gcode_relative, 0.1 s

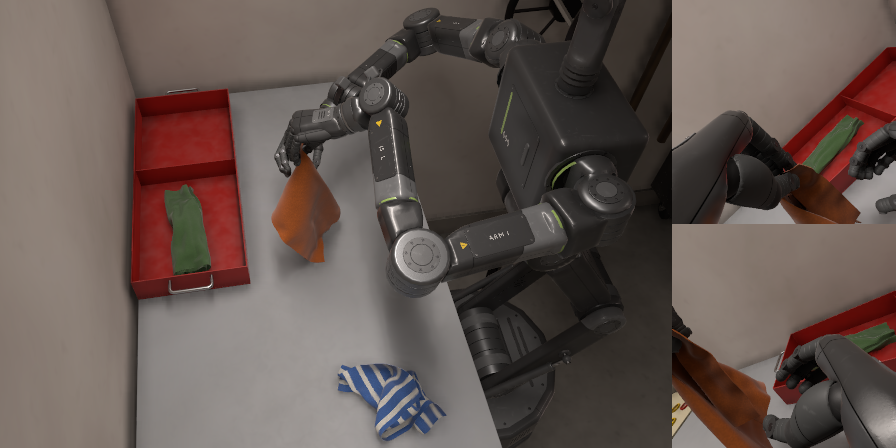R 488 -131 195, 15 94 -31, 99 -13 8, 38, tips 15 20 125, 21 73 126, 4 73 126, -13 73 121, -28 75 109. L 492 -69 312, 30 -8 -95, -92 22 -31, 0, tips 16 -38 125, 21 -52 126, 4 -47 125, -12 -47 121, -28 -49 109. Base. Camera 555 841 1234, -9 -61 -79, -99 15 0

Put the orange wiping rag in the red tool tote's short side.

T1 G91 G1 X-0.3 Y6.1 Z0.8 A0.2 B-0.2 C-0.5 S37.9
